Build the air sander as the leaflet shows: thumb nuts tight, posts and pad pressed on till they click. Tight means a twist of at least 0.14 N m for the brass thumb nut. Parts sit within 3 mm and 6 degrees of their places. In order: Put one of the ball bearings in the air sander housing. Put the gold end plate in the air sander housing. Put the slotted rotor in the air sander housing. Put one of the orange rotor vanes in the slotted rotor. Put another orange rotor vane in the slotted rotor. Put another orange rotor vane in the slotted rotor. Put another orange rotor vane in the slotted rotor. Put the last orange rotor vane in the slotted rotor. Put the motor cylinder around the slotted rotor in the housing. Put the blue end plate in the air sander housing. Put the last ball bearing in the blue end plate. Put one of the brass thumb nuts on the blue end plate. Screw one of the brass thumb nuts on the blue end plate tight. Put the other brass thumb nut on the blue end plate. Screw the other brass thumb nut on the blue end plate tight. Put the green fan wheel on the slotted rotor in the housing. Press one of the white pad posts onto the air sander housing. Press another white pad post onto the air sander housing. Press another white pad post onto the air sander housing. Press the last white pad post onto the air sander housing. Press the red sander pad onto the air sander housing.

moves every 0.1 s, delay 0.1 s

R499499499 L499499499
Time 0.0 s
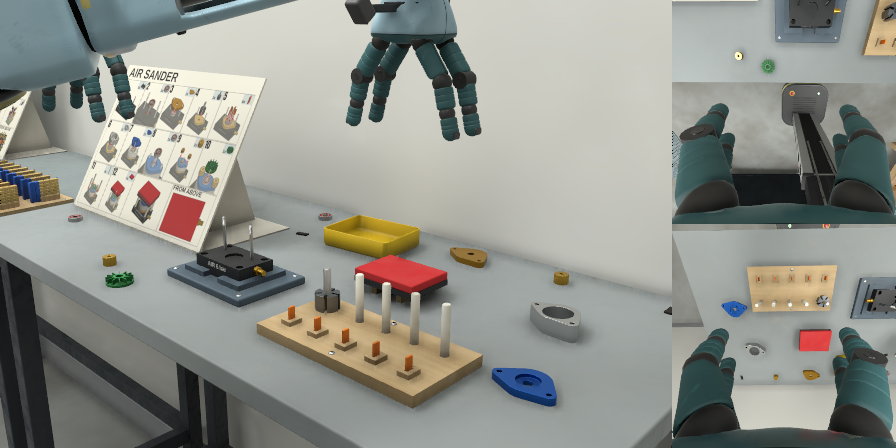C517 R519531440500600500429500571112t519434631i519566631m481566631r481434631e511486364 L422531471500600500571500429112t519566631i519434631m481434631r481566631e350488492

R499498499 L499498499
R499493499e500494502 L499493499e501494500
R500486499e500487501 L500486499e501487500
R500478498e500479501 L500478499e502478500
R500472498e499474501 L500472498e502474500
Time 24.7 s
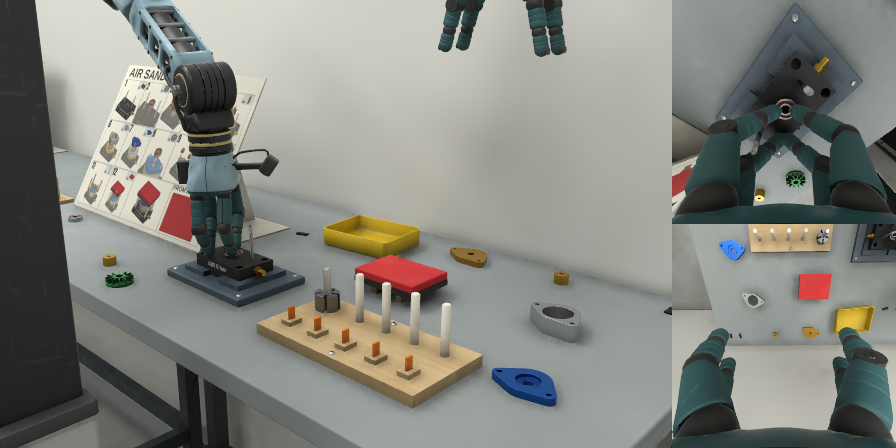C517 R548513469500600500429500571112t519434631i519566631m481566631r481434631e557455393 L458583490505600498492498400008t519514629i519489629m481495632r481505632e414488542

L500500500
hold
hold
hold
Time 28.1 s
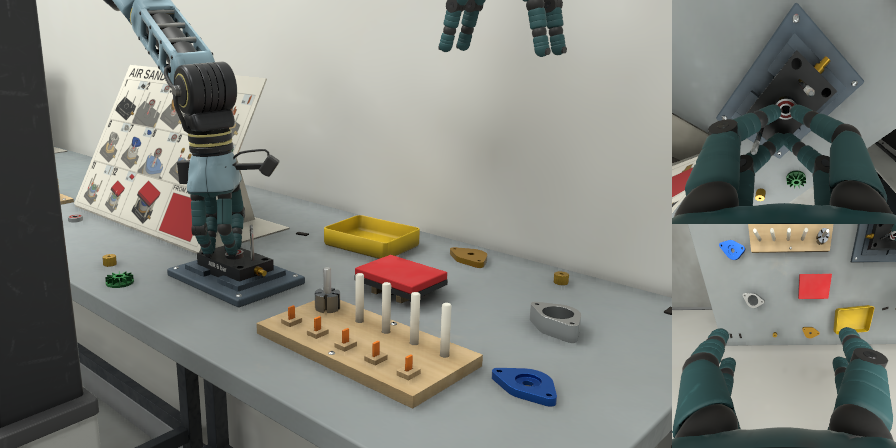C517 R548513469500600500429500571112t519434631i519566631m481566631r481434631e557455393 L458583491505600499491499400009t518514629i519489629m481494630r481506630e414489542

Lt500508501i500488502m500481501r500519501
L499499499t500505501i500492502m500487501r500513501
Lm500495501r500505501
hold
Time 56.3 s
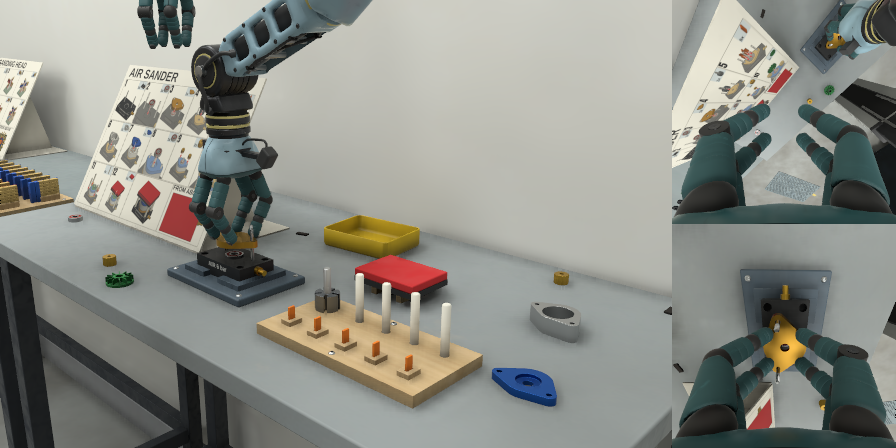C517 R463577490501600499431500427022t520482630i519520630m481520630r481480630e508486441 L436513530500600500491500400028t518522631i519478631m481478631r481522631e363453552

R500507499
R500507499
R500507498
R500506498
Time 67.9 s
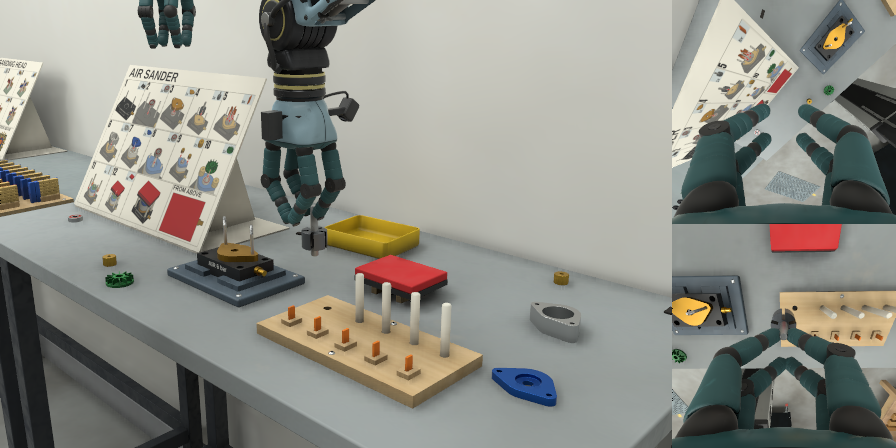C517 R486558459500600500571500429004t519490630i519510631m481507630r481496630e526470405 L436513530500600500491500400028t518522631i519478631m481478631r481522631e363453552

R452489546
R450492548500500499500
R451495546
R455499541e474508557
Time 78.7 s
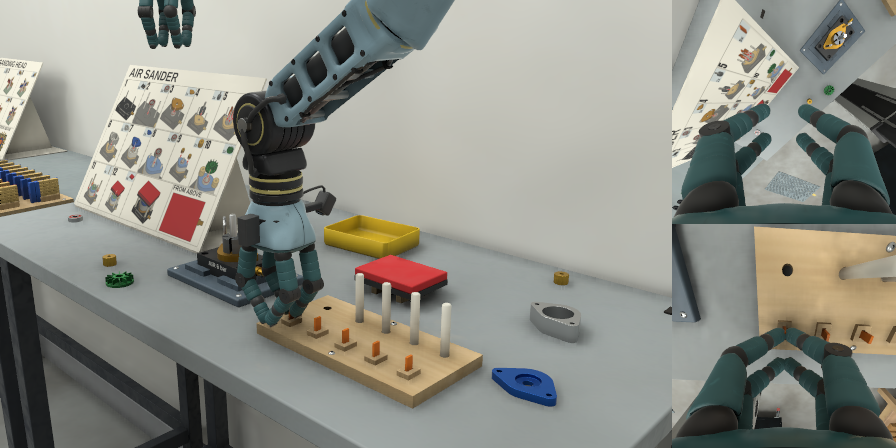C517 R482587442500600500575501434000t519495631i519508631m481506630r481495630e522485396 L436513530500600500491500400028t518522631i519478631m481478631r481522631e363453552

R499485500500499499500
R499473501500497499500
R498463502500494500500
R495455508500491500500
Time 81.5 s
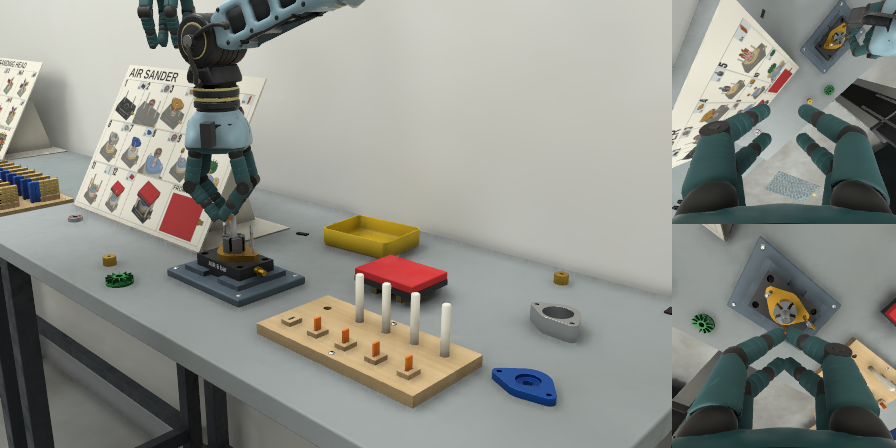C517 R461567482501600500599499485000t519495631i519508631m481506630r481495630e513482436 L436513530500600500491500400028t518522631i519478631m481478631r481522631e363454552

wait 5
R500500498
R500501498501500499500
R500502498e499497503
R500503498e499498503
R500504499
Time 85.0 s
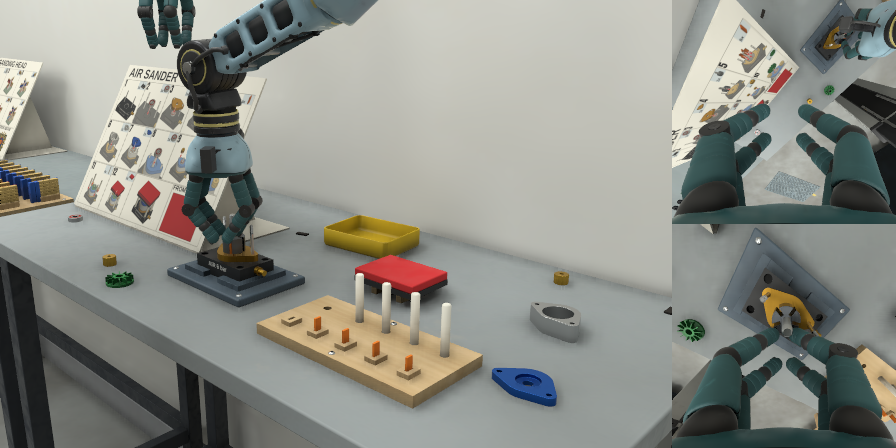C517 R461575482502600501599499485009t519487631i519512631m481511630r481489630e511485437 L436513530500600500491500400028t518522631i519478631m481478631r481522631e363454552

R500495499t500498500i500503500m500504501r500496501
R500488499
R500478498
R501468496500501500500
R505466489500503500500
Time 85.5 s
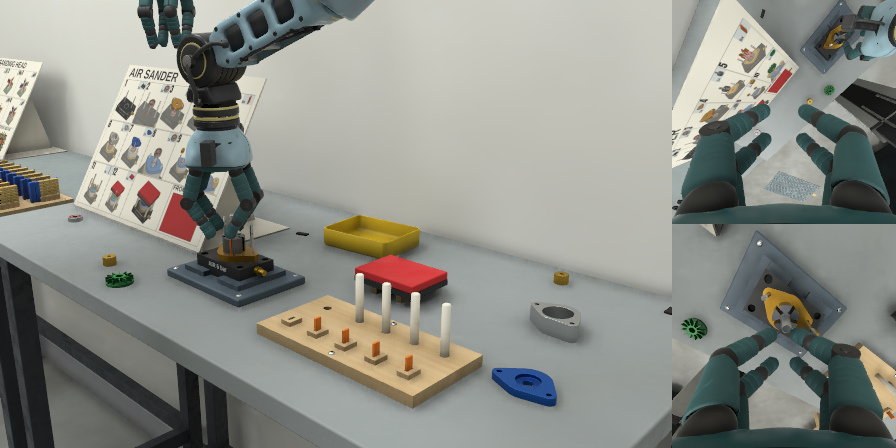C517 R461571482501600501599499484014t519485631i519515631m481515631r481486631e513482436 L436513530500600500491500400028t518522631i519478631m481478631r481522631e363454552

R512470478499506500500
R521480464499511500500
R531491449499516500500
R538500436500522501500
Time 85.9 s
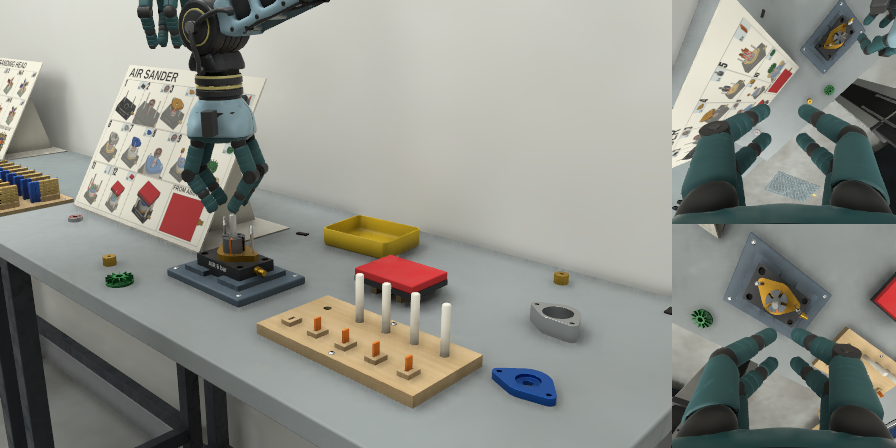C517 R465562475502600500597499477014t519485631i519515631m481515631r481485631e519477427 L436513530500600500491500400028t518522631i519478631m481478631r481522631e363454552

R543506428500526501500
R544509425499528501500
R543511426499527501500
R538516433499524500500
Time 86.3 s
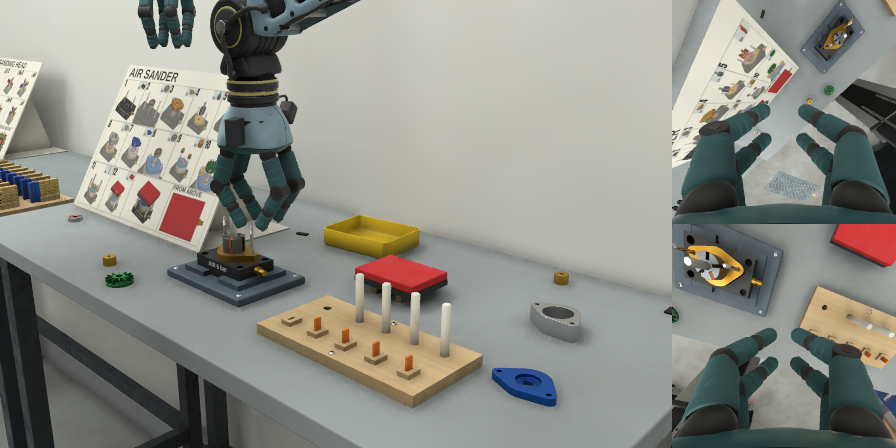C517 R479563453500600501587500451014t519485631i519515631m481515631r481485631e525475398 L436513530500600500491500400028t518522631i519478631m481478631r481522631e363454552

R531524444499520500500
R522532460499515500500
R513536476499511500500
R506533488
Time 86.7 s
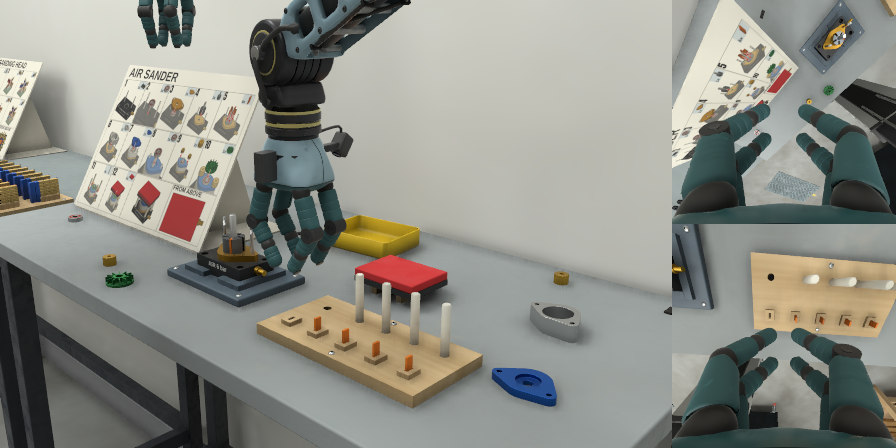C517 R489571436499600500574501433014t519485631i519515631m481515631r481485631e522475381 L436513529500600500491500400028t518522631i519478631m481478631r481522631e363454552

R502525495
R500516498500501499500
hold
hold
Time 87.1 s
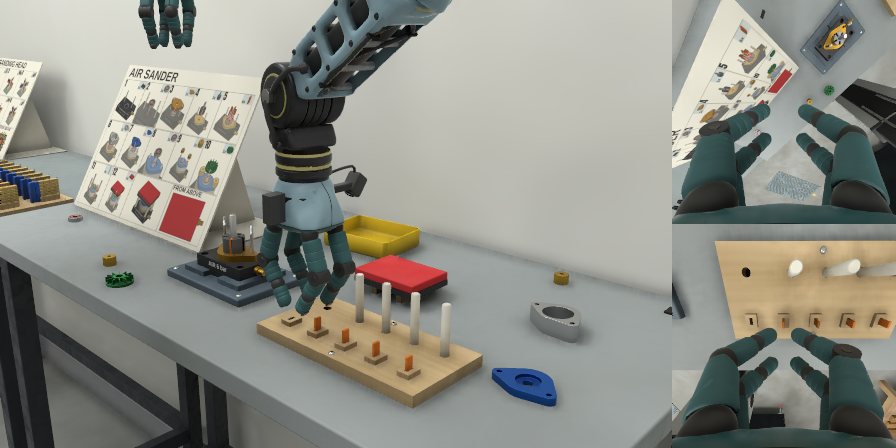C517 R490579434500600499571500430014t519485631i519515631m481515631r481485631e522478383 L436513530500600500491500400028t518522631i519478631m481478631r481522631e363454552

hold
hold
hold
hold
hold
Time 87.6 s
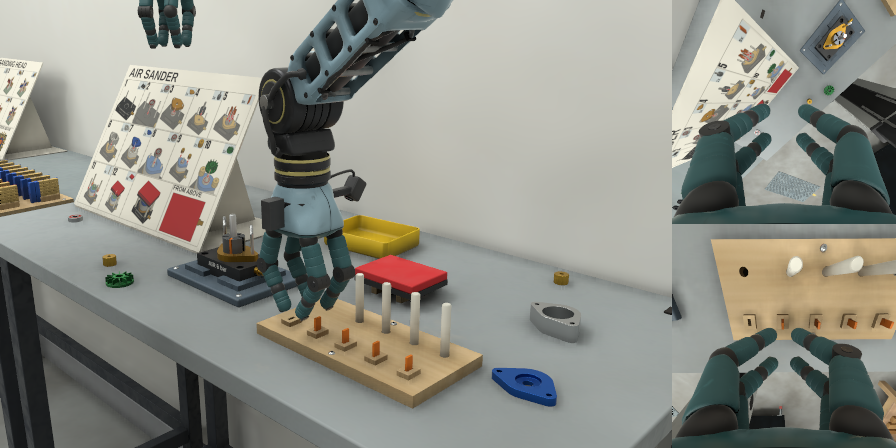C517 R490580434500600500571500430014t519485631i519515631m481515631r481485631e522478383 L436513530500600500491500400028t518522631i519478631m481478631r481522631e363454552

R499500500
hold
hold
R499499500
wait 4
R499500499
hold
hold
hold
R499508499500497500500
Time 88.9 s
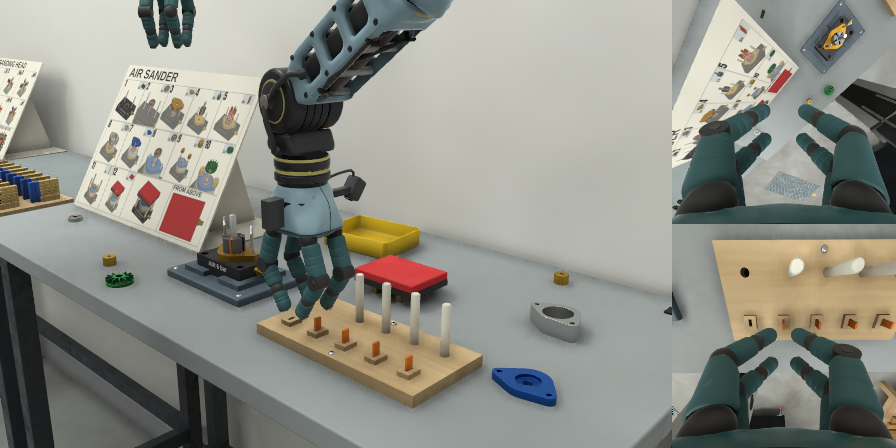C517 R490580434500600500571500430014t519485631i519515631m481515631r481485631e522478383 L436513530500600500491500400028t518522631i519478631m481478631r481522631e363454552

R500515499500494501500
R500519499500494501500
R500517499
R499511499
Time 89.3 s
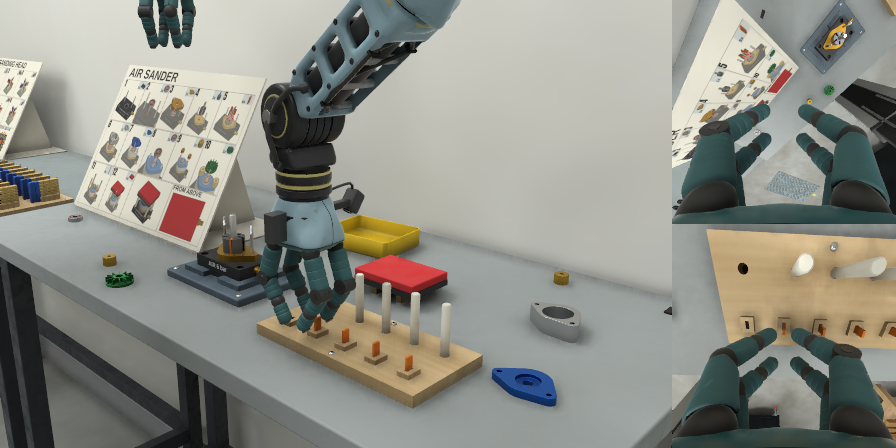C517 R490585434499600499575500434014t519485631i519515631m481515631r481485631e522480385 L436513530500600500491500400028t518522631i519478631m481478631r481522631e363454552

hold
hold
Rt500505500i500496500m500495500r500505500
hold
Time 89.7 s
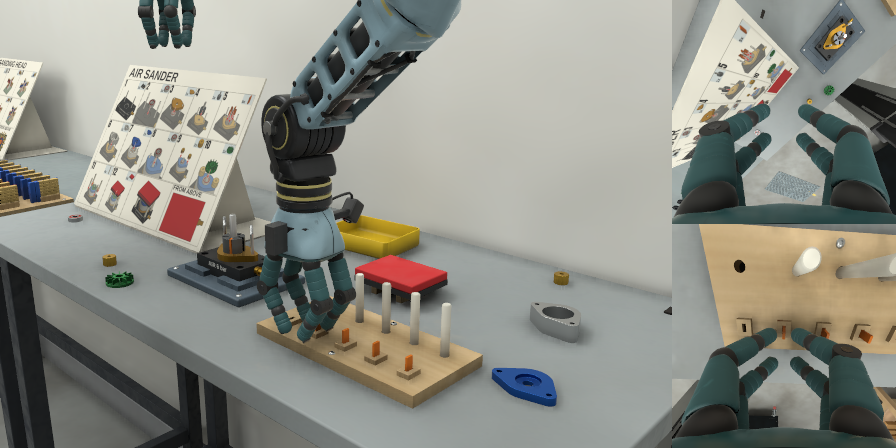C517 R490586434499600500575500434013t519486631i519515631m481514631r481486631e522481386 L436513530500600500491500400028t518522631i519478631m481478631r481522631e363454552

Rt500505500i500496500m500495500r500505500
Rt500505500i500496500m500495500r500505500
Rt500505500i500496500m500495500r500505500
Rt500505500i500496500m500495500r500505500
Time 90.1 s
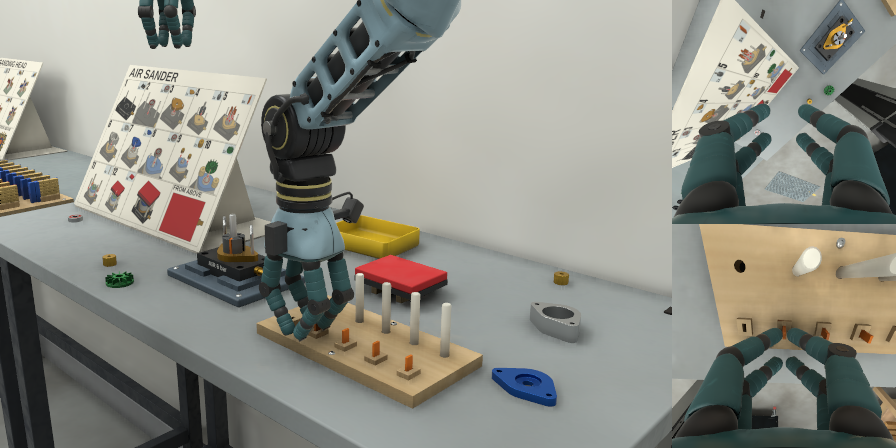C517 R490586434499600500575500434002t519493631i519510631m481508631r481492631e522481386 L436513530500600500491500400028t518522631i519478631m481478631r481522631e363454552

Rt500501500i500499500m500498500r500502500
Rt500504498i500494497m500494497r500506497
Rt500507496i500487494m500488494r500512494
Rt500510494i500484491m500484491r500516491
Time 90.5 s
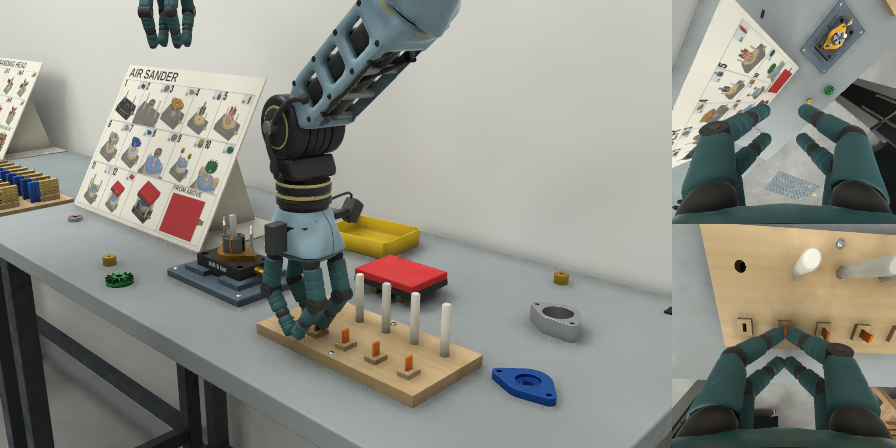C517 R490586434499600500575500434000t519494631i519509631m481506631r481494631e522481386 L436513530500600500491500400028t518522631i519478631m481478631r481522631e363454552

Ri500485493m500485492r500515492
Rt500510495i500484493m500485492r500515492
Rt500510496i500485493
R500496499
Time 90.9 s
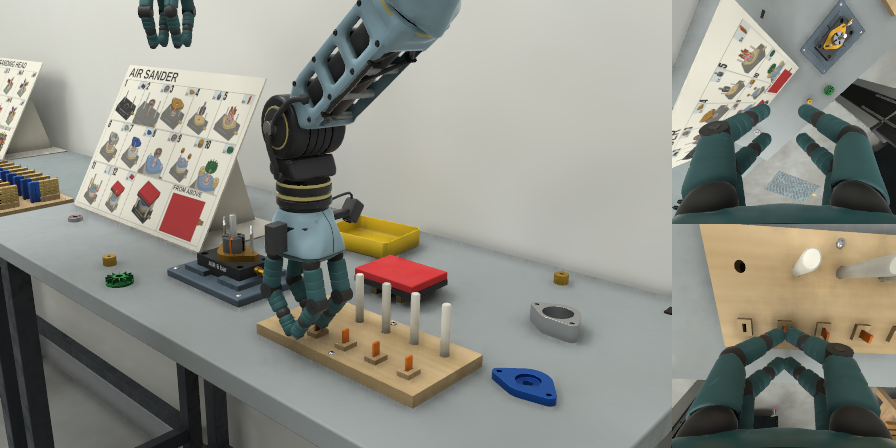C517 R490586434499600500575500434000t519494630i519508630m481506631r481495631e522481386 L436513530500600500491500400028t518522631i519478631m481478631r481522631e363454552

R500489499
R499478500501501499500
R498465502500504499500
R494455507500507500500
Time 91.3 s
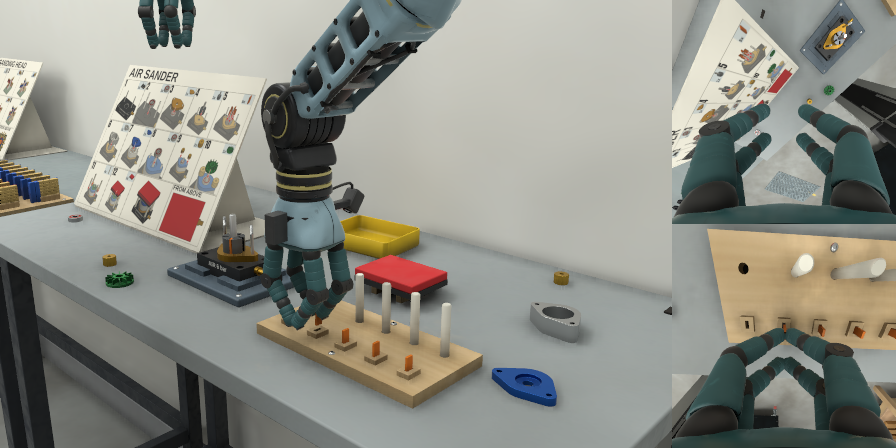C517 R490581434500600500574500433000t519494631i519508630m481506631r481495631e522479383 L436513530500600500491500400028t518522631i519478631m481478631r481522631e363454552

R489448515500511500500
R482451525500513500500
R475460537500516500500
R468473547500517500500
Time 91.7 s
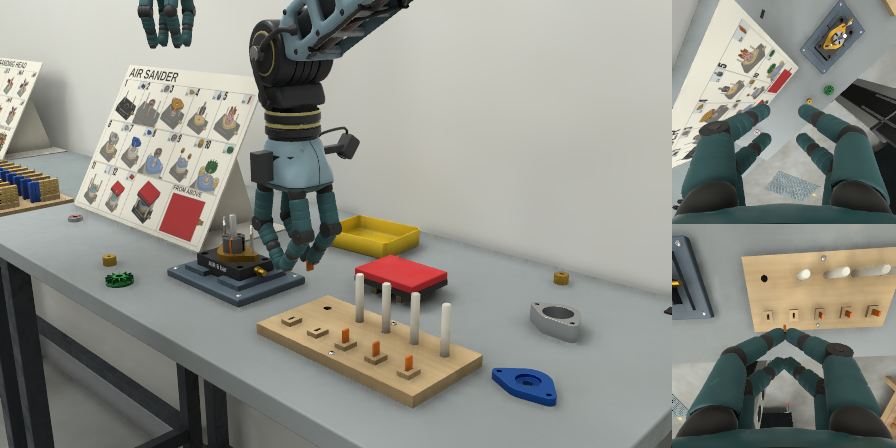C517 R486565441500600500565500424000t519494631i519508630m481506631r481495631e523475384 L436513530500600500491500400028t518522631i519478631m481478631r481522631e363454552

R464483555500519500500e505515569
R461490558500520500500e499518575
R459492559500521500500
R459493559501521500500
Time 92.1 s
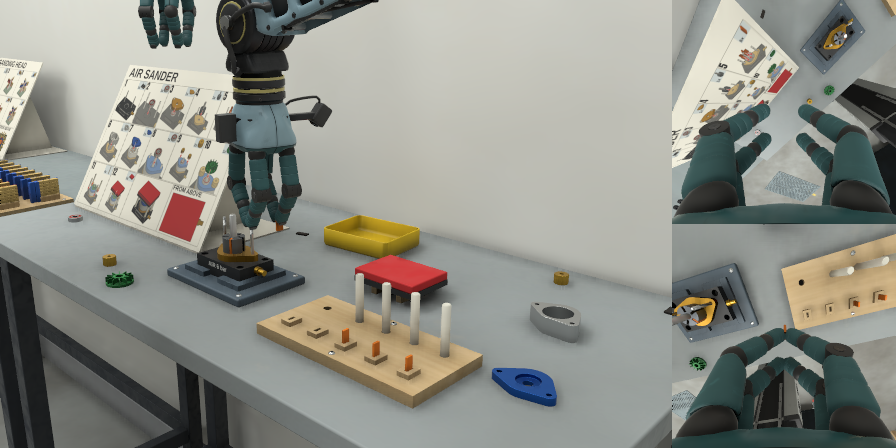C517 R474561460500600500546499411000t519494631i519508630m481506631r481495631e523481407 L436513530500600500491500400028t518522631i519478631m481478631r481522631e363453552

R459493559501520500500
R460496557501519500500
R463500554501516500500
R469508546501513500500
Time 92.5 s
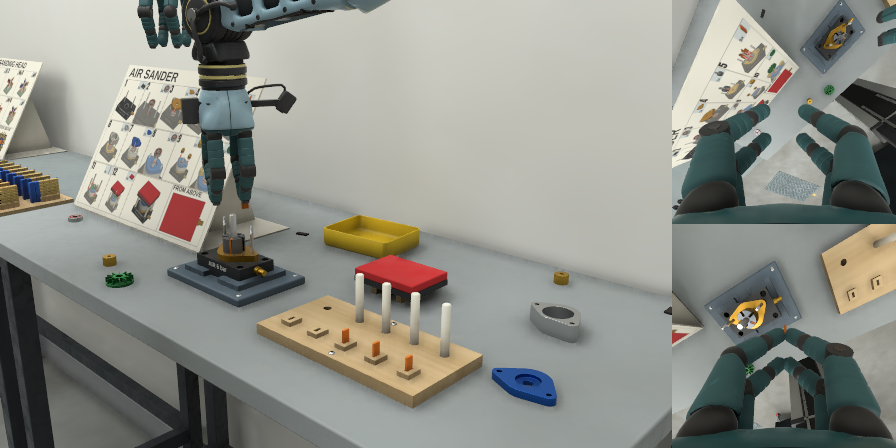C517 R461560479501600499526499403000t519494631i519508630m481506631r481495631e515487428 L436513530500600500491500400028t518522631i519478631m481478631r481522631e363453552

R477515535502510500500
R485519522
R493518511502504500500
R498514503
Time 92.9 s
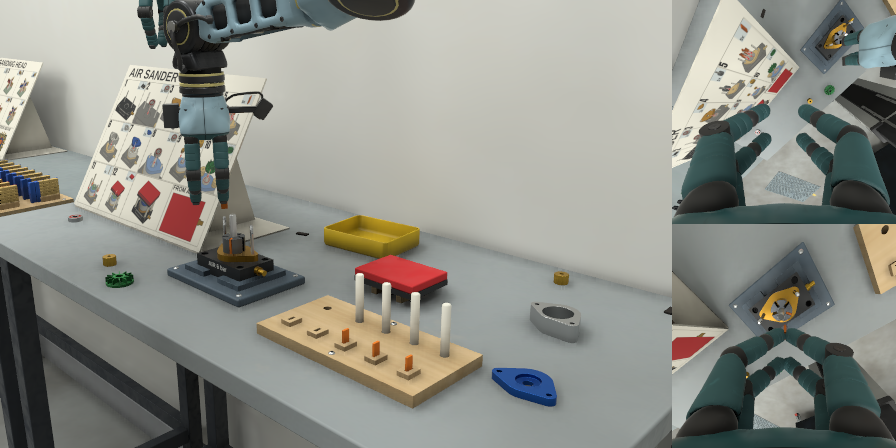C517 R455565489501600500517500401000t519494631i519508630m481506631r481495631e508492437 L436513530500600500491500400028t518522631i519478631m481478631r481522631e363453552

hold
hold
hold
hold
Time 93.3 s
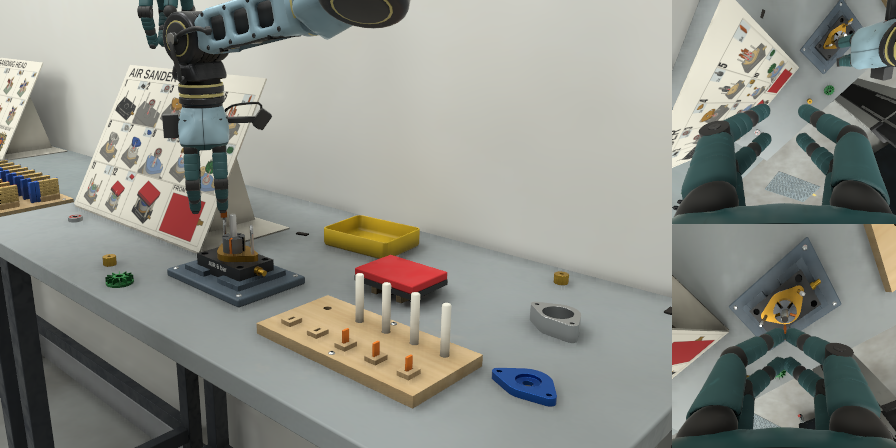C517 R455567489501600501516501401000t519494631i519508630m481506631r481495631e507493436 L436513530500600500491500400028t518522631i519478631m481478631r481522631e363453552

hold
hold
R500500498
R501500497
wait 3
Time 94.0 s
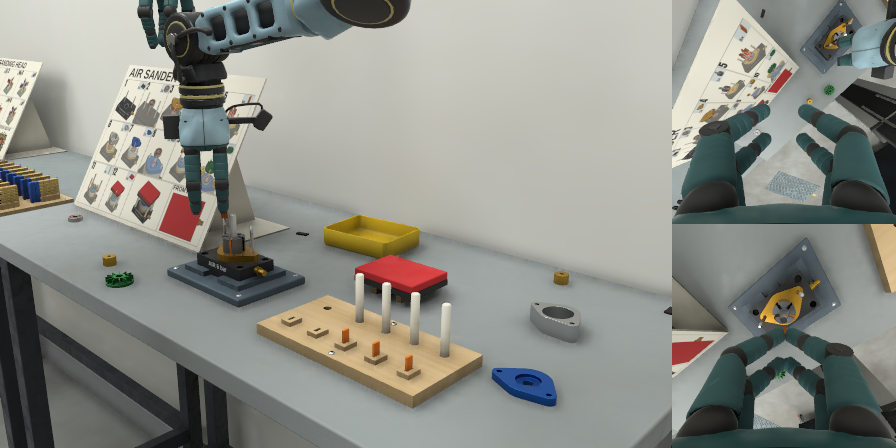C517 R455567488501600501516501401000t519494631i519508630m481506631r481495631e508493436 L436513530500600500491500400028t518522631i519478631m481478631r481522631e363453552

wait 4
R499500499
R499500500500500501500
R498501500500501502500
R499501500
R499503499
R500505498501500500500
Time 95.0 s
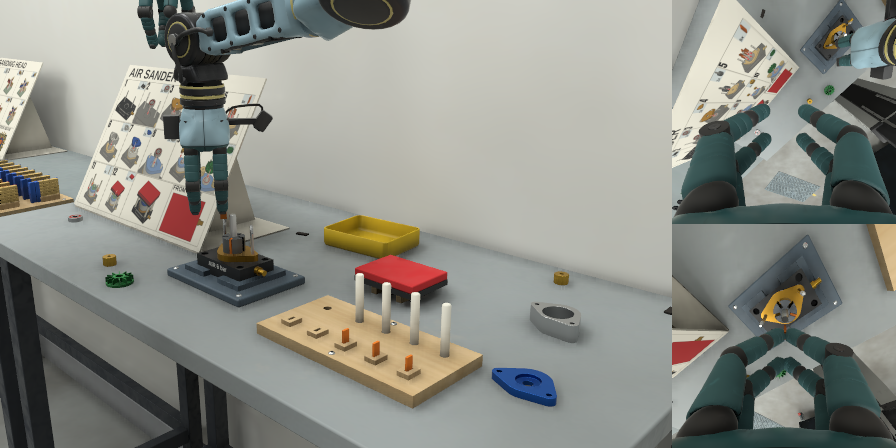C517 R455567489499600501516501401000t519494631i519508630m481506631r481495631e507493436 L436513530500600500491500400028t518522631i519478631m481478631r481522631e363453552

R500506498
R500507498
R500507499
R500507499
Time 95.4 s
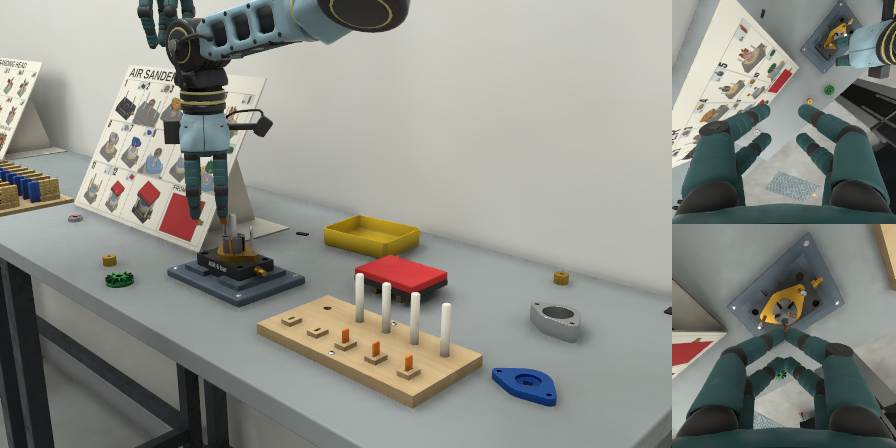C517 R455569489499600501516501401000t519494631i519508630m481506631r481495631e507494436 L436513530500600500491500400028t518522631i519478631m481478631r481522631e363453552

R500507499
R500507499
R500507498
R500507498
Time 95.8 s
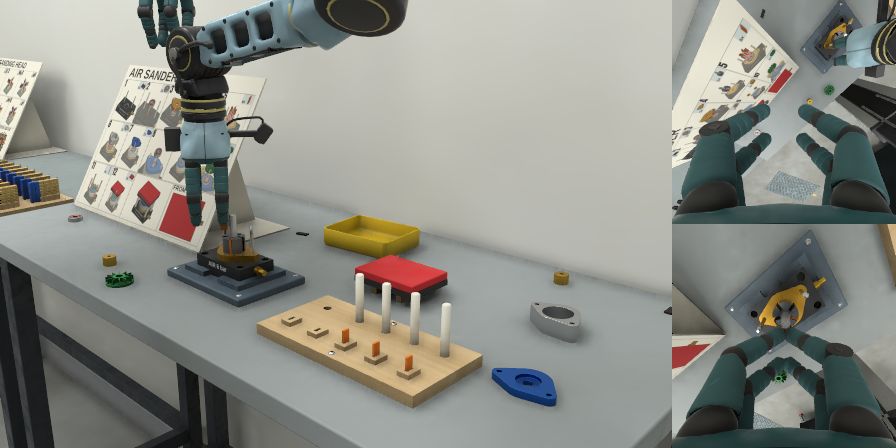C517 R455572489499600501516501401000t519494631i519508630m481506631r481495631e506495436 L436513530500600500491500400028t518522631i519478631m481478631r481522631e363453552

R500507498
R500506499
R501505499
R501503499
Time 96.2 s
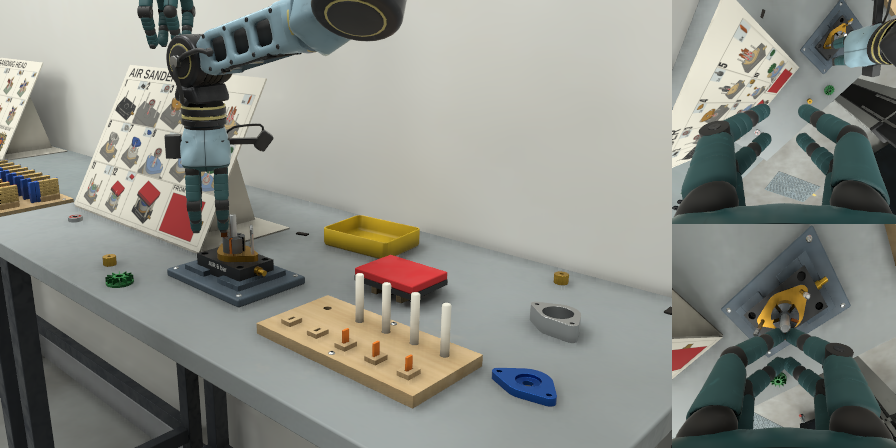C517 R455574489499600501516501401000t519494631i519508630m481506631r481495631e506496436 L436513530500600500491500400028t518522631i519478631m481478631r481522631e363453552

hold
hold
hold
R500500498t500507497i500489495m500489495r500511495
R500500497t500502499i500497499m500497499r500503499
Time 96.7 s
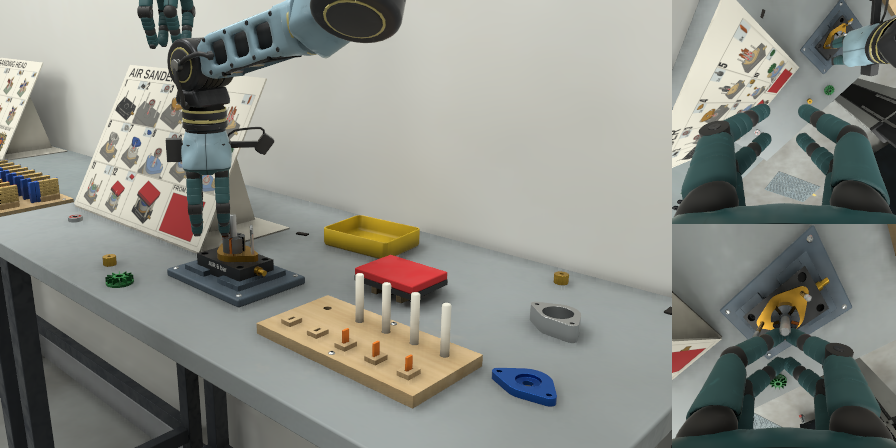C517 R455575489499600501516501401000t519494631i519508630m481506631r481495631e506496435 L436513530500600500491500400028t518522631i519478631m481478631r481522631e363453552

Rt500499500i500501500m500501500r500499500
Rt500497500i500503500m500503500r500497500
Rt500496500i500504500m500504500r500496500
hold
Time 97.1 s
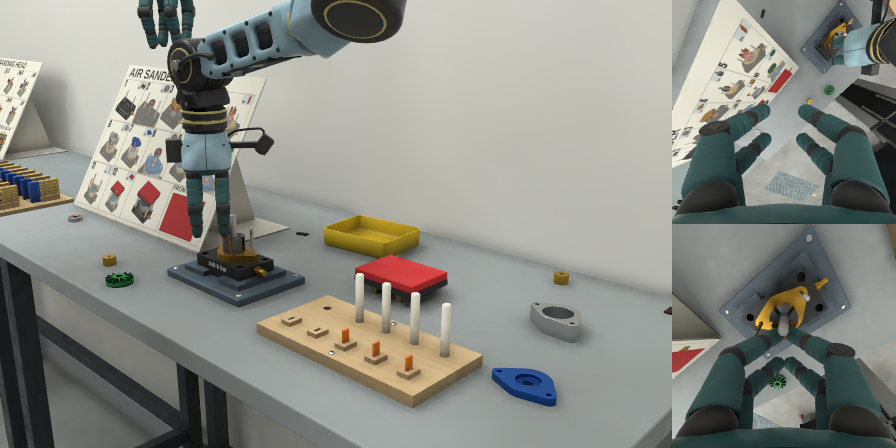C517 R455575488499600501516501401004t519491631i519511631m481508631r481492631e506496435 L436513530500600500491500400028t518522631i519478631m481478631r481522631e363453552

Rt500497500i500501500m500503500r500497500
Rt500498500m500503500r500497500
Rt500498500
hold
R500496499
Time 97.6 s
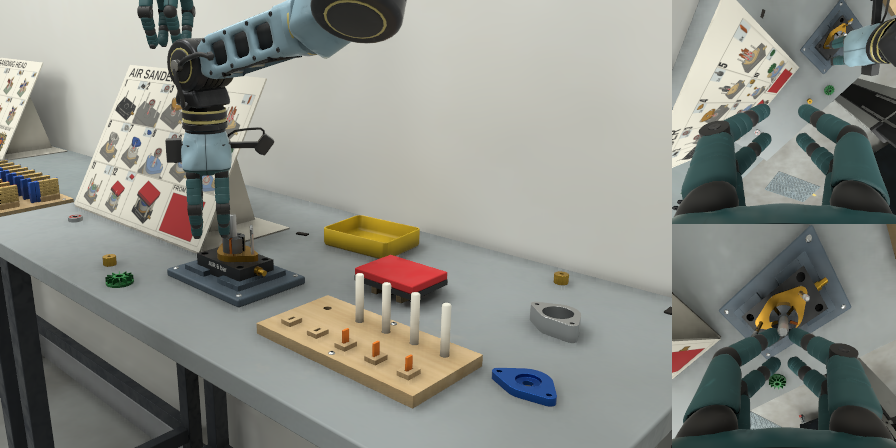C517 R455575488499600501516501401009t519488631i519512631m481512631r481488631e506496435 L436513530500600500491500400028t518522631i519478631m481478631r481522631e363453552

R500489499
R500479498t500497500i500503500m500503500r500497500
R501469497500499500500
R504465492500497500500
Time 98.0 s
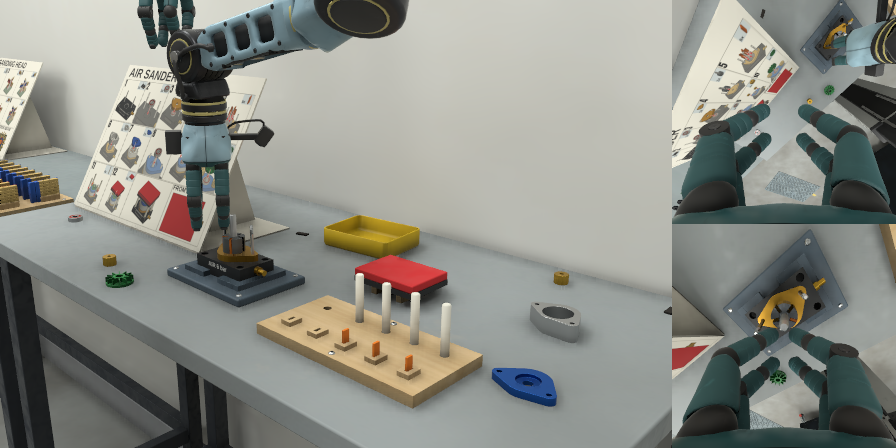C517 R455570488499600502516502401012t519486631i519514631m481514631r481486631e507494435 L436513530500600500491500400028t518522631i519478631m481478631r481522631e363453552

R511466484499496500500i500501500m500501500
R519474471499493500500
R529483457499490500500
R537492445499487500500e531479448
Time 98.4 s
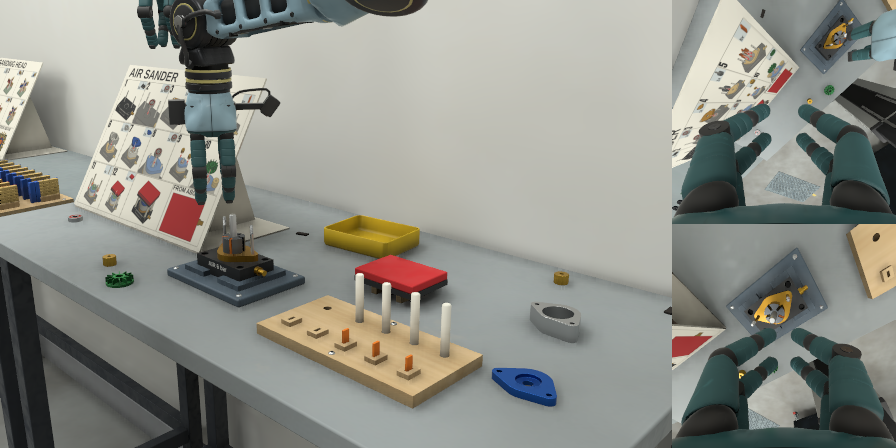C517 R460560481499600501523501403014t519485631i519515631m481515631r481485631e514489428 L436513530500600500491500400028t518522631i519478631m481478631r481522631e363453552

R543499436499484500500e530477436
R546503431499481499500e525475427
R547505429499480499500
R547506429499479499500
